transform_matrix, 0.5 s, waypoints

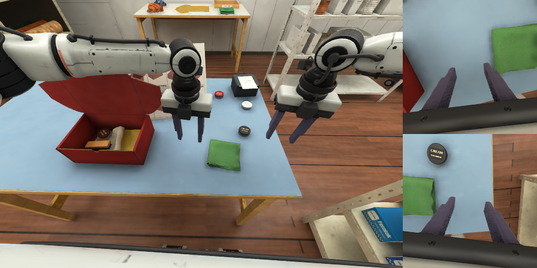R 456 -237 119, 0 0 -100, -21 -98 0, 62. L 457 59 98, -1 1 -100, -11 -99 -1, 58. Base. Head 3 50. Camera 146 4 491, 64 3 -77, 5 -100 0
right matrix: 0.978 -0.208 0.003 0.456 -0.208 -0.978 0.001 -0.237 0.003 -0.002 -1.000 0.119; gripper: 0.062
left matrix: 0.994 -0.112 -0.009 0.457 -0.112 -0.994 0.008 0.059 -0.010 -0.007 -1.000 0.098; gripper: 0.058
base: 0.000 0.000 0.000
head: 0.052 0.881

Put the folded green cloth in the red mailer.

right matrix: 0.975 -0.222 0.003 0.462 -0.222 -0.975 0.004 -0.254 0.002 -0.004 -1.000 0.127
left matrix: 0.993 -0.120 0.000 0.464 -0.120 -0.993 -0.004 0.033 0.000 0.004 -1.000 0.083
head: 0.054 0.881
